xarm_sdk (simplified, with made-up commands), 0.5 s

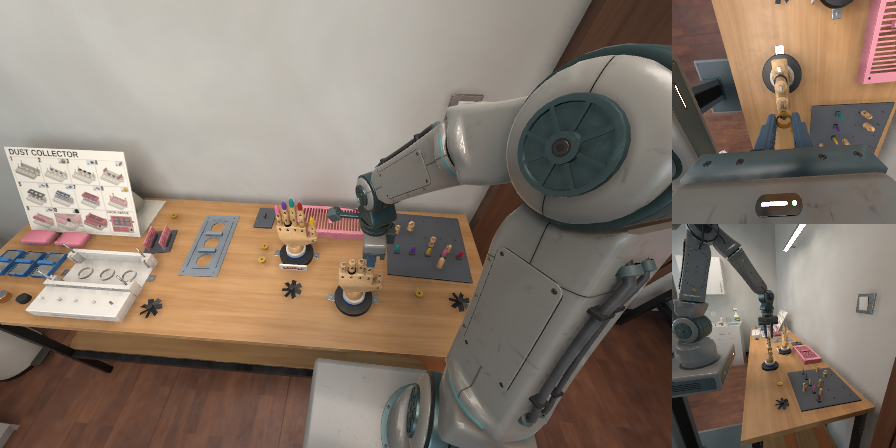R 393 113 225, 1 -3 -100, 100 3 1, 22. Base. Camera 2 158 784, 66 7 -75, 10 -99 0
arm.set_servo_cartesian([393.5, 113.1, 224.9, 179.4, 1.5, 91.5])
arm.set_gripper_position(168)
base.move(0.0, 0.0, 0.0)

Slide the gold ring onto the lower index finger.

arm.set_servo_cartesian([392.5, 113.2, 204.9, 179.3, 1.4, 91.3])
arm.set_gripper_position(0)
